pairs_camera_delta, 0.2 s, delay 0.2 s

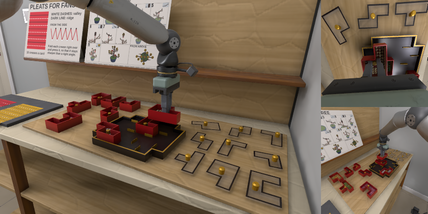R 20 13 717, -2 94 33, -45 29 -85, 12. Base. Camera 346, 1 -94 -33

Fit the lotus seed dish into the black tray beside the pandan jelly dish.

position x=+8 y=+5 z=-3 rotation rx=+0.0 ry=+2.4 rz=+0.8 grip=-12
